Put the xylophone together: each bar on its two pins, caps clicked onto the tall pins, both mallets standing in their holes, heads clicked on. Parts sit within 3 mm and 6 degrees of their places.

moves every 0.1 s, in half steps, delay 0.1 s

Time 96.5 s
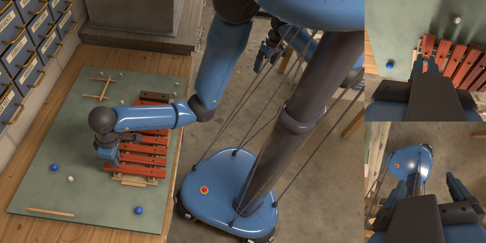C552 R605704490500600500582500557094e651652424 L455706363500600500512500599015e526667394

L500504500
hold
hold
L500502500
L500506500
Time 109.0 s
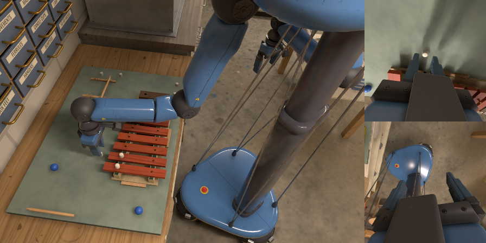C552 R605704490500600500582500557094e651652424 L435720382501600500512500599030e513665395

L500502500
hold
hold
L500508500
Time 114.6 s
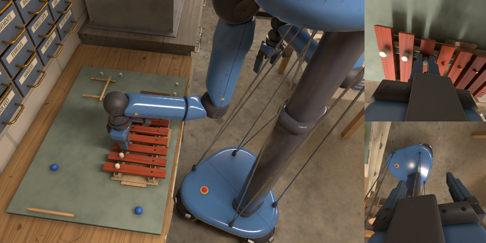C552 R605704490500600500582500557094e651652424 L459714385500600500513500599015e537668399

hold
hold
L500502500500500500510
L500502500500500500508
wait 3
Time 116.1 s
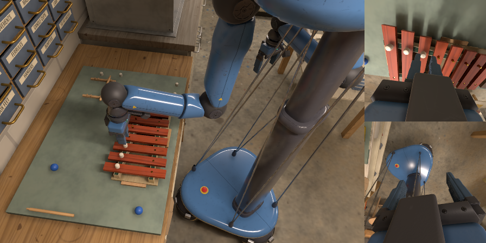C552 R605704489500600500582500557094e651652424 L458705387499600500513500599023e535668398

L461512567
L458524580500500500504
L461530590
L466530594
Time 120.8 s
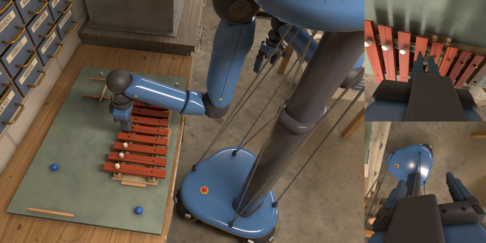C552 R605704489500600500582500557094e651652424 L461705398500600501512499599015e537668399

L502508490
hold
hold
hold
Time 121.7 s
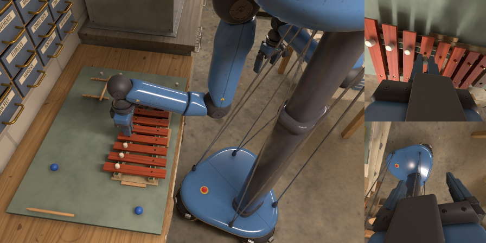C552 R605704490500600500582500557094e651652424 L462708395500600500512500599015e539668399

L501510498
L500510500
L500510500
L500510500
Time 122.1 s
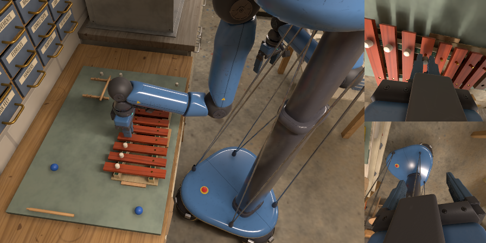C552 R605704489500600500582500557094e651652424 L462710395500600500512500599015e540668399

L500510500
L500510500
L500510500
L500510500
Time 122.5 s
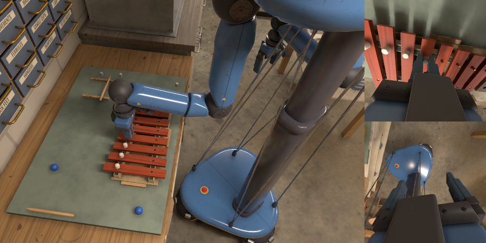C552 R605704490500600500582500557094e651652424 L462713395500600500512500599015e540668399

L500510500
L500510500
L500510500
L500512500
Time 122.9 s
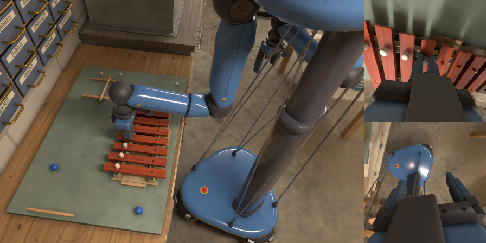C552 R605704490500600500582500557094e651652424 L462714395500600500512500599015e540668399

L502512501
hold
L498502499
L500502500
hold
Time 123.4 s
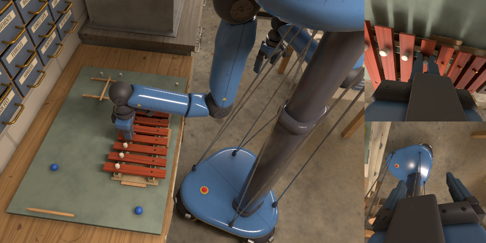C552 R605704490500600500582500557094e651652424 L461714395500600500512500599015e540668399

hold
hold
hold
L500502500500500500510
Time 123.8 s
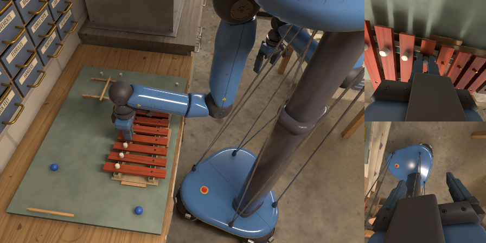C552 R605704490500600500582500557094e651652424 L461714395500600500512500599015e540668399

L502502501500500500509
hold
hold
hold
hold
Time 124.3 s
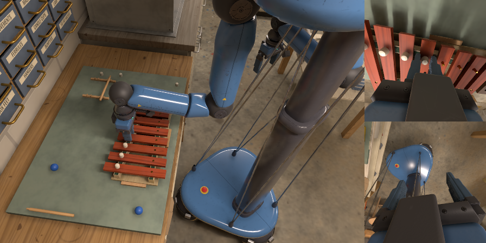C552 R605704490500600500582500557094e651652424 L462714395500600500512500599024e541668399

L500496500
L501484498
L502470501
L514460508
L533456521501498498500
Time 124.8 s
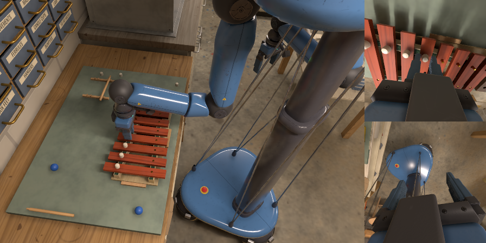C552 R605704490500600500582500557094e651652424 L462711395500600500512500599024e540668399

L548464547501496498500
L555476573500492500500
L556488588500490500500
L554496594500490500503
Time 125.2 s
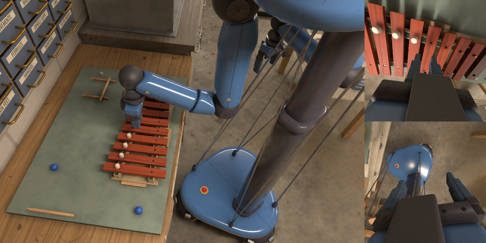C552 R605704489500600500582500557094e651652424 L471703405500600500509500600024e547667398

L551500595500490500500
L551500595501490498504
L551500595503490499500
L550502597503488499500
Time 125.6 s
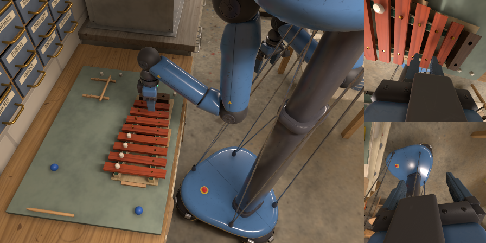C552 R605704490500600500582500557094e651652424 L483703426500600499501501600028e551667392

L550504597503488499500
L550510597503490499500
L551522595502490501503
L547534589500490500500
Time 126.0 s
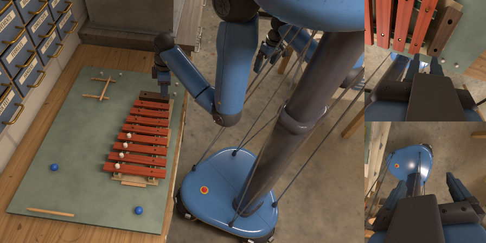C552 R605704489500600500582500557094e651652424 L494704446500600499493501600028e545667390

L539552575501492498500
L531566559503494499500
L517560532503496499500
L506542513
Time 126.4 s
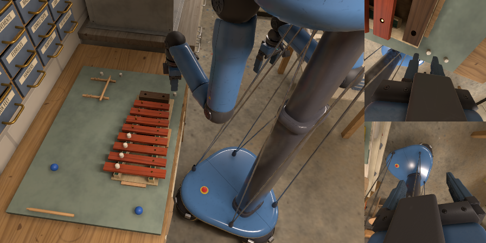C552 R605704490500600500582500557094e651652424 L503714462500600499487501599031e540668393

L500524504
L499510502
L500504500
hold
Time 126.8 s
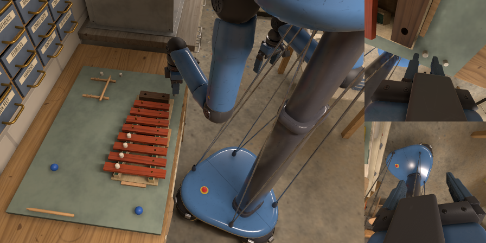C552 R605704489500600500582500557094e651652424 L504720464500600500486500599031e540668393

hold
hold
L498514499
L497528501
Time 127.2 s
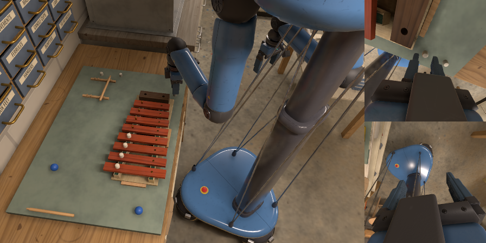C552 R605704490500600500582500557094e651652424 L504721464500600500486500599031e540668393

L500532500
L500526500
L500514500
L500504500
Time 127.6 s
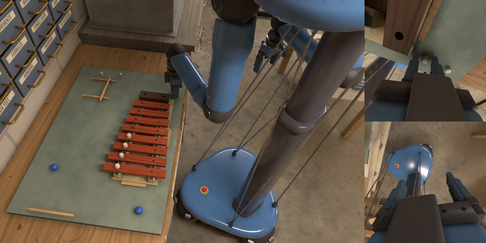C552 R605704490500600500582500557094e651652424 L504727464501600500486500599031e540668393

hold
L500500500500498500470
hold
hold
hold
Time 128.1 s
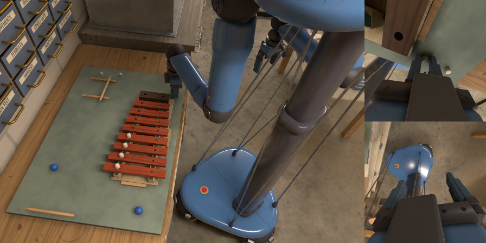C552 R605704490500600500582500557094e651652424 L504727464500600500485500599016e540668393

hold
hold
L500496500
L500484500
L496470499
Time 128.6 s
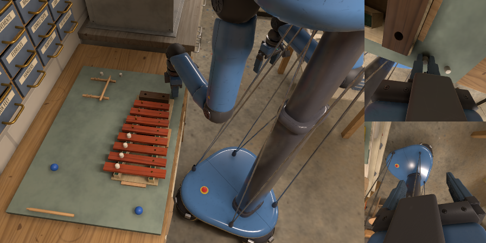C552 R605704490500600500582500557094e651652424 L504727464500600500485500599015e540668393

L480448497500502500500
L461432496500504500500
L437438491500506500500
L418452483499508502500
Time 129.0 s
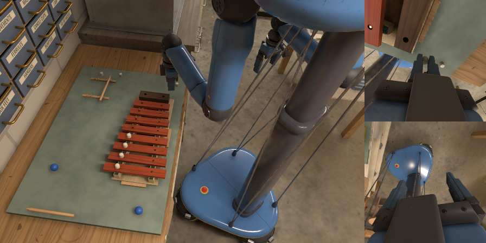C552 R605704489500600500582500557094e651652424 L498715463501600501487499599015e539668395

L411460476499508502500
L410466467499508502500
L414470452498508499500
L421474439498510499500
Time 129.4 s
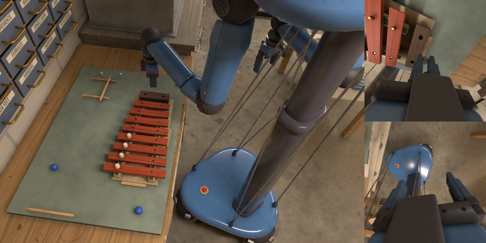C552 R605704490500600500582500557094e651652424 L478706457500600501494499600015e534668402

L431482428499510502500
L441488419499508502500
L456494410499508502500
L469500402497510501500
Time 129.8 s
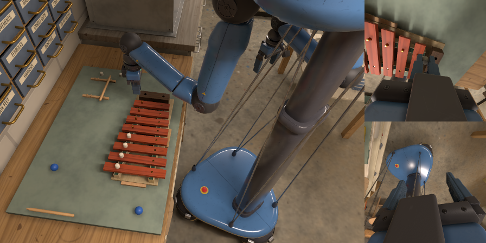C552 R605704490500600500582500557094e651652424 L464702441501600501500499600015e530667403

L486506398497510501500
L498510399497510501500
L510514403498508499500
L515516411500508500500
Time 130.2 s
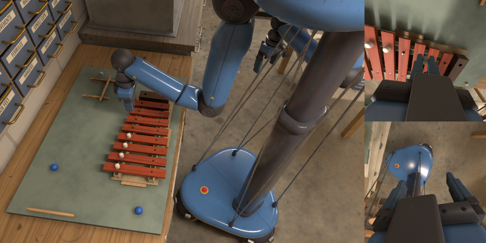C552 R605704489500600500582500557094e651652424 L461704419500600501508499600015e534668400

L514512435499506502500
L511510459497504501500
L505508481
hold
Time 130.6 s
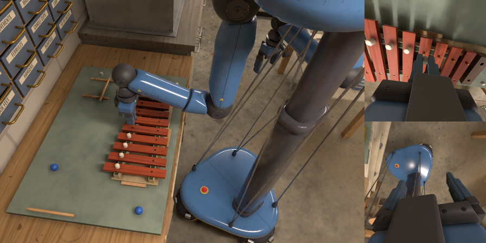C552 R605704489500600500582500557094e651652424 L463706406500600500512500599015e540668398

L500502500
hold
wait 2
L502502501
L500506500
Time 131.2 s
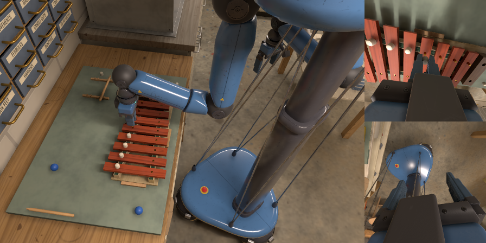C552 R605704489500600500582500557094e651652424 L463707406500600500512500599015e540668398

L500510500
L500510500
L500510500
L500510500
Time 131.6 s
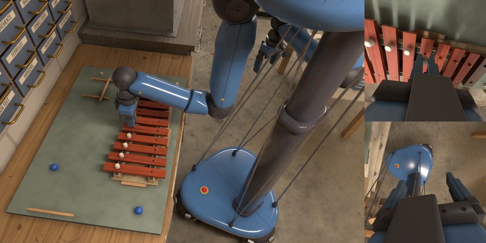C552 R605704490500600500582500557094e651652424 L464709406500600500512500599015e541668398

L501508498
L501508498
L500510500
L502510501
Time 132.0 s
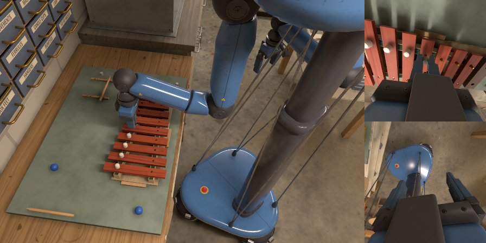C552 R605704490500600500582500557094e651652424 L464711406500600500512500599015e541668398

L502510501
L500510500
L500510500
L500510500
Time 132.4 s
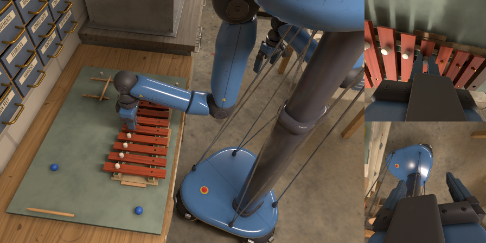C552 R605704490500600500582500557094e651652424 L464713406500600500512500599015e542668398

L500510500
L502512501
L502514501
hold
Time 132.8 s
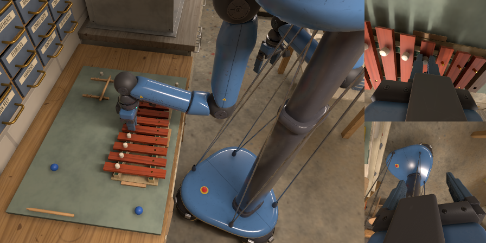C552 R606704489500600500582500557094e651652424 L463714406499600500512500599015e542668398

L498500499500500500500
L500500500501500498500
hold
hold
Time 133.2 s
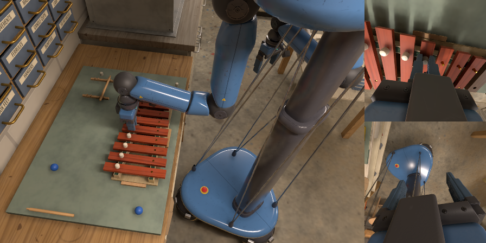C552 R605704490500600500582500557094e651652424 L463714406500600500512500599015e542668398

hold
hold
L500502500500500500510
L502502501500500500508
hold
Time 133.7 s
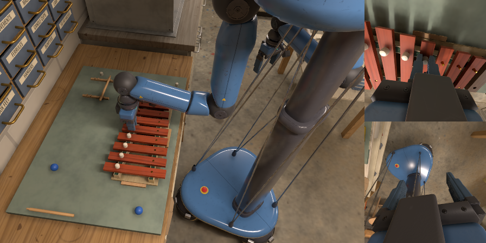C552 R605704490500600500582500557094e651652424 L463714406500600500512500599015e542668398

hold
hold
L500488500
L500474500
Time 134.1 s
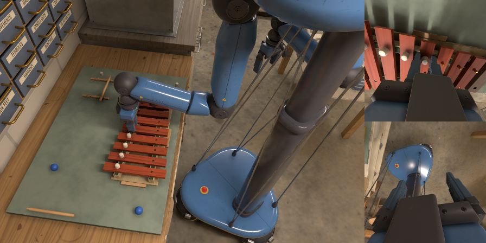C552 R605704490500600500582500557094e651652424 L464714406500600500512500599023e542668398

L499458508500498500500
L499444519500496500500
L496454544501488503500
L493482568503482503503
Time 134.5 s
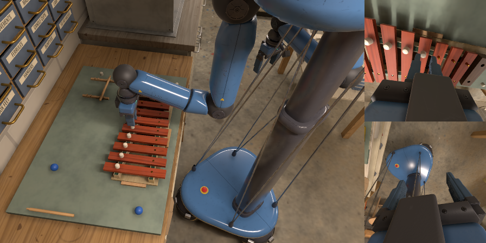C552 R605704489500600500582500557094e651652424 L463704409499600500509500600023e539668398

L498504587503480503500
L503516598503478503500
L510522601503480503500
L520522598504484501500
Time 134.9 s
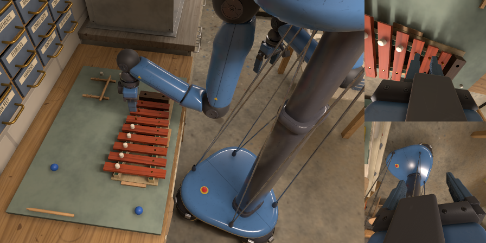C552 R605704490500600500582500557094e651652424 L463705426497600501495499600026e537668399

L530522595504490501500
L539522594504494501500
L547522589504498500500
L553520585503502497503
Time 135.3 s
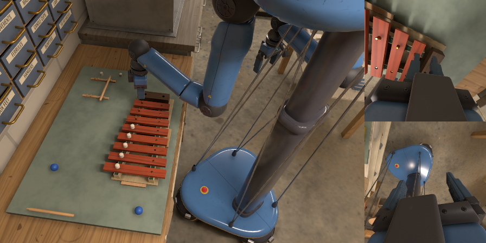C552 R605704490500600500582500557094e651652424 L470710447495600502487497599026e535668400

L561520580501508496500
L567522575501512498500
L575522567499516497500
L582522560497520497503
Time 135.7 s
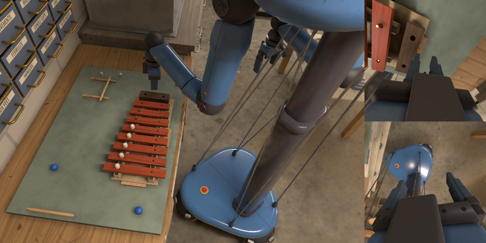C552 R605704490500600500582500557094e651652424 L483714465497600503491497600027e535668402

L582520553497522497500
L580518548497522497500
L564516535499518497500
L543512523499512497500
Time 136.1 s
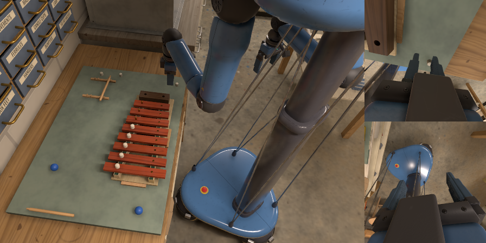C552 R605704490500600500582500557094e651652424 L500719477499600500507500600030e535668405

L522506511
L507504503501502498500
hold
hold
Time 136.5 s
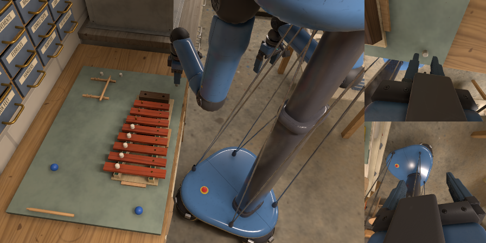C552 R605704490500600500582500557094e651652424 L506720480500600500512500599030e535668406

L498508499
L496516500
L496524500
L497528501
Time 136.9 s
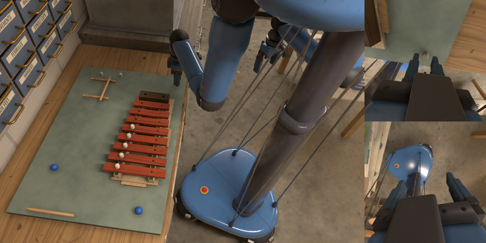C552 R605704490500600500582500557094e651652424 L506723480500600500512500599030e535668406

L500522500
L500514500
L500508500
hold
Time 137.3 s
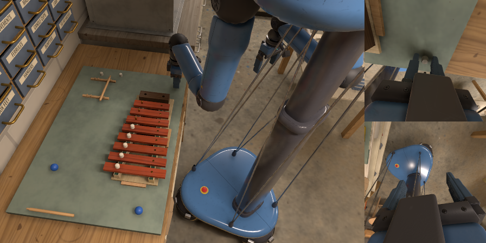C552 R605704490500600500582500557094e651652424 L506727480500600500512500599030e535668406

hold
L500498500500500500470
hold
hold
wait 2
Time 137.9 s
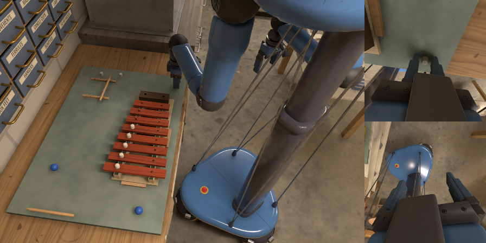C552 R605704490500600500582500557094e651652424 L506727480500600500512500599023e535668406

hold
L500498500
L499486497
L496472494
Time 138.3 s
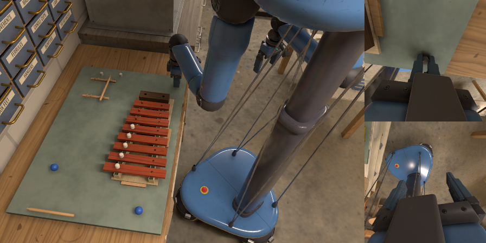C552 R605704490500600500582500557094e651652424 L506727480500600500512500599015e535668406

L485454477
L472442457
L460448437
L452462424
